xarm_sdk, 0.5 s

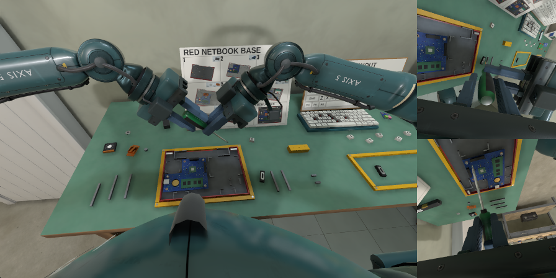R 404 -31 1013, -1 66 -75, -100 -1 0, 16. L 403 -4 1034, 0 -71 -71, 0 -71 71, 33. Base. Head -5 48. Camera 108 -7 1297, 67 -6 -74, -9 -100 0
right.set_servo_cartesian([404.1, -30.8, 1012.8, 179.9, 41.4, -89.7])
right.set_gripper_position(125)
left.set_servo_cartesian([403.1, -3.6, 1033.8, 135.0, 0.1, 0.0])
left.set_gripper_position(256)
base.move(0.0, 0.0, 0.0)
head.move(-4.9, 47.9)

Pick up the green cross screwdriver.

right.set_servo_cartesian([404.1, -30.9, 1012.9, 179.9, 41.4, -89.7])
right.set_gripper_position(264)
left.set_servo_cartesian([403.1, -3.7, 1033.8, 135.0, 0.1, 0.0])
left.set_gripper_position(0)
base.move(-0.1, -0.1, 0.0)
